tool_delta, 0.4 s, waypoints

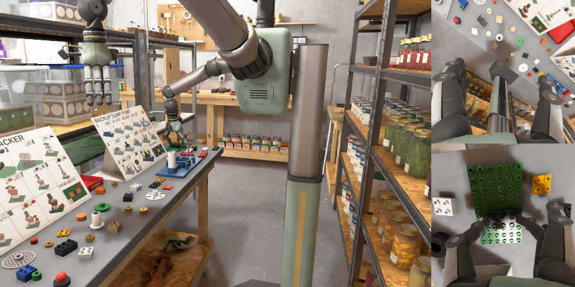R -224 471 1798, 7 98 19, 96 -1 -28, 45, tips 0 -32 144, 23 81 144, 0 30 146, -23 81 144. L -326 105 919, 0 100 0, -30 0 95, 126, tips 0 76 145, 23 -74 147, 0 -74 147, -23 -74 147. Base. Camera 502, 0 25 97, 100 -1 0

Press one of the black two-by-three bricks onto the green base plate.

R502501482500500500511t500493501i500507496m500508500r500507496 L500498500500500500500 B500500500
